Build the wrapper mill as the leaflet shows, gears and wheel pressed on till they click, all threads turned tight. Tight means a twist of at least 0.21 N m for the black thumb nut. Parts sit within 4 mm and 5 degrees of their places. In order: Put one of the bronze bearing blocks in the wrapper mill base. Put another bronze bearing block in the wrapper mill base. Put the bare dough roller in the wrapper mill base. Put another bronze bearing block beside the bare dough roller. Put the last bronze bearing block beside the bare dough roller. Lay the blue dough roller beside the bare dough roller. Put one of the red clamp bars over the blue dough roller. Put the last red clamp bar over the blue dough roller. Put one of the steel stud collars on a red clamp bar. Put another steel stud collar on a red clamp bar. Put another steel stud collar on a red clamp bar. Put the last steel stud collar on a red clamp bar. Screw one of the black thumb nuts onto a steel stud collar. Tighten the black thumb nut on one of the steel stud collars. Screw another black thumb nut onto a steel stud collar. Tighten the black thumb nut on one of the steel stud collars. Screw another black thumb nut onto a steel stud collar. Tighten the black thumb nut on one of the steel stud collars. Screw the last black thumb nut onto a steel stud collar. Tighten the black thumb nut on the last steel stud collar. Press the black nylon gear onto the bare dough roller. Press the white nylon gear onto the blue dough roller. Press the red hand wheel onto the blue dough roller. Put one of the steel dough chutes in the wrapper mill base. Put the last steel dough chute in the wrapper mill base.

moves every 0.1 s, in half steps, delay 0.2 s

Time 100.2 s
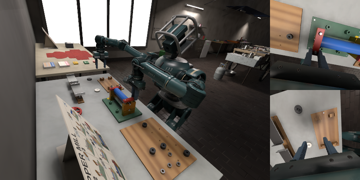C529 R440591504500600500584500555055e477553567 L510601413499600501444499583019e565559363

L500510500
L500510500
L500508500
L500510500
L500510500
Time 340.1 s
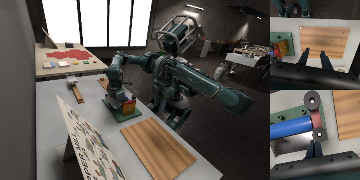C529 R487611405514599509554500416003e482559474 L537587375500600500538500408038e604558354

hold
hold
R500498500
hold
hold
hold
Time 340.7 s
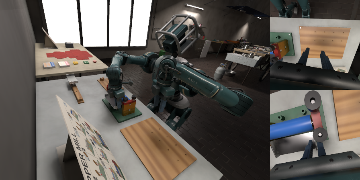C529 R487611405514599509554500416015e482559475 L537587375500600500538500408038e604558354

hold
hold
hold
hold
hold
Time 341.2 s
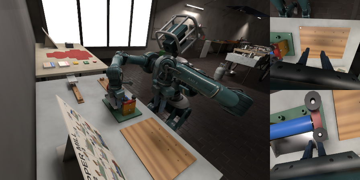C529 R487611405514599509554500416015e482559475 L537587375500600500538500408038e604558354

hold
hold
hold
hold
hold
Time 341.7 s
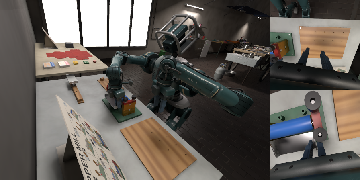C529 R487611405514599509554500416015e482559475 L537587375500600500538500408038e604558354

hold
hold
hold
R494480496
R484460497500496500500
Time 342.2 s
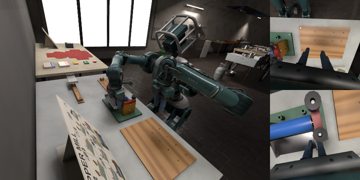C529 R487611405514599509554500416015e482559475 L537587375500600500538500408038e604558354

R469466510496480502500
R454484529492460507500
R433494551489438509500
R420496564487422509500
R414498568485416511500
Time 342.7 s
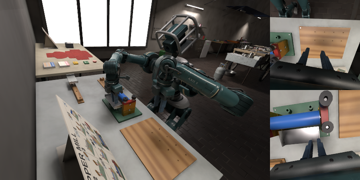C529 R480604407510599509567499426015e480556477 L537587375500600500538500408038e604558354

R416498568487414511500
R417498570493414515500
R417498570495416516500
R415496570497414518500
R415496570499414520500
